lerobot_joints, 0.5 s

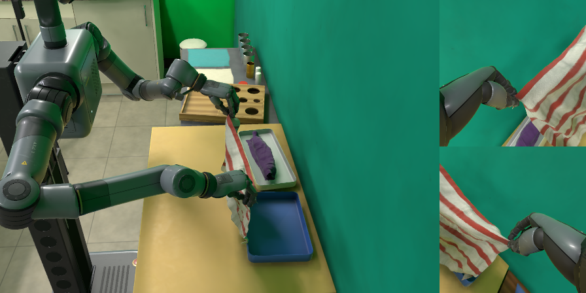R joints -16 80 -2 122 46 -21 30, 560 -357 288, 41 12 -90, 86 27 43, 0, tips 19 49 121, 25 65 124, 6 45 124, -13 52 121. L joints 23 25 -41 123 -5 -72 37, 566 28 314, 43 -4 -90, -85 32 -42, 0, tips 16 -40 125, 24 -52 125, 6 -52 126, -13 -48 121. Torso joints 787. Base. Camera 425 -1170 1077, 7 80 -60, 100 -8 1
{"right_j1.pos": -15.8, "right_j2.pos": 79.8, "right_j3.pos": -2.0, "right_j4.pos": 122.0, "right_j5.pos": 45.9, "right_j6.pos": -20.5, "right_j7.pos": 29.6, "right_grip.pos": 0, "right_thumb_x.pos": 18.9, "right_thumb_y.pos": 49.4, "right_thumb_z.pos": 121.5, "right_index_x.pos": 25.2, "right_index_y.pos": 64.9, "right_index_z.pos": 123.8, "right_middle_x.pos": 5.6, "right_middle_y.pos": 45.5, "right_middle_z.pos": 123.9, "right_ring_x.pos": -13.0, "right_ring_y.pos": 52.2, "right_ring_z.pos": 121.2, "left_j1.pos": 22.6, "left_j2.pos": 24.8, "left_j3.pos": -40.7, "left_j4.pos": 123.4, "left_j5.pos": -4.9, "left_j6.pos": -72.4, "left_j7.pos": 37.0, "left_grip.pos": 0, "left_thumb_x.pos": 16.3, "left_thumb_y.pos": -39.5, "left_thumb_z.pos": 125.0, "left_index_x.pos": 23.9, "left_index_y.pos": -51.7, "left_index_z.pos": 125.2, "left_middle_x.pos": 5.6, "left_middle_y.pos": -51.9, "left_middle_z.pos": 126.4, "left_ring_x.pos": -12.6, "left_ring_y.pos": -48.0, "left_ring_z.pos": 121.4, "t1.pos": 787.3, "forward.pos": 0.0, "left.pos": 0.0, "turn_left.pos": 0.0}

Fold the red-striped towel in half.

{"right_j1.pos": -17.8, "right_j2.pos": 74.4, "right_j3.pos": -4.0, "right_j4.pos": 121.6, "right_j5.pos": 40.6, "right_j6.pos": -20.2, "right_j7.pos": 28.5, "right_grip.pos": 0, "right_thumb_x.pos": 18.5, "right_thumb_y.pos": 54.0, "right_thumb_z.pos": 119.4, "right_index_x.pos": 24.8, "right_index_y.pos": 62.7, "right_index_z.pos": 123.8, "right_middle_x.pos": 5.6, "right_middle_y.pos": 43.9, "right_middle_z.pos": 123.0, "right_ring_x.pos": -13.1, "right_ring_y.pos": 52.1, "right_ring_z.pos": 121.3, "left_j1.pos": 17.3, "left_j2.pos": 25.8, "left_j3.pos": -43.0, "left_j4.pos": 122.9, "left_j5.pos": -9.3, "left_j6.pos": -67.2, "left_j7.pos": 38.4, "left_grip.pos": 0, "left_thumb_x.pos": 18.5, "left_thumb_y.pos": -57.3, "left_thumb_z.pos": 118.9, "left_index_x.pos": 22.9, "left_index_y.pos": -43.4, "left_index_z.pos": 121.8, "left_middle_x.pos": 5.6, "left_middle_y.pos": -44.5, "left_middle_z.pos": 122.6, "left_ring_x.pos": -12.7, "left_ring_y.pos": -48.3, "left_ring_z.pos": 121.3, "t1.pos": 787.2, "forward.pos": 0.0, "left.pos": 0.0, "turn_left.pos": 0.0}
